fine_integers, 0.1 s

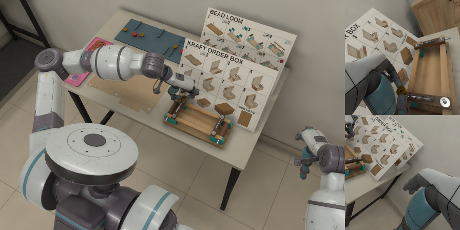R 556 -536 1042, 0 1 -100, 94 35 0, 119, tips 21 -14 152, 30 130 154, 6 130 155. L 680 -12 895, 1 0 -100, -57 82 0, 9, tips 24 -37 132, 26 -76 135, 9 -56 79. Base. Camera -41 -398 2068, 45 28 -85, 47 -88 -5
55588,-53588,104224,-17918,-25709,-41,11900,2141,-1362,15191,2993,12962,15359,577,13028,15451,67981,-1170,89458,-9319,29892,26,878,2383,-3705,13219,2643,-7621,13493,899,-5625,7875,0,0,0

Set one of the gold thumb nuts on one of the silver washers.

55574,-53615,104211,-17917,-25707,-50,11900,2124,-1353,15192,2996,12954,15362,572,13023,15453,67973,-1113,89435,-9382,29879,-56,0,2498,-4517,12916,2752,-6739,13117,901,-5634,7877,10,-6,0
